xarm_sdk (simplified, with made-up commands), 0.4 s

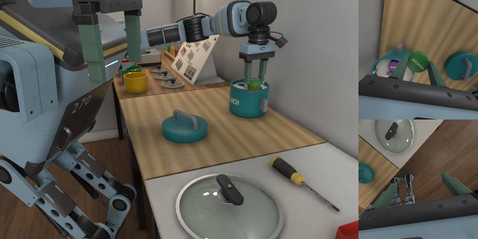R 402 -331 348, 0 0 -100, 0 -100 0, 110. L 614 221 174, 0 0 -100, -77 -64 0, 48. Base. Camera 593 -690 438, -24 87 -43, 97 26 -2
right.set_servo_cartesian([401.8, -330.8, 347.7, -179.8, 0.0, -0.1])
right.set_gripper_position(850)
left.set_servo_cartesian([613.8, 220.7, 173.9, -179.8, 0.1, -50.4])
left.set_gripper_position(370)
base.move(0.0, 0.0, 0.0)

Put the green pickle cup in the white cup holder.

right.set_servo_cartesian([401.7, -330.6, 348.0, -179.9, 0.0, -0.1])
left.set_servo_cartesian([588.4, 324.0, 199.3, -180.1, 0.3, -50.5])
left.set_gripper_position(334)
base.move(-0.4, 0.1, 0.0)
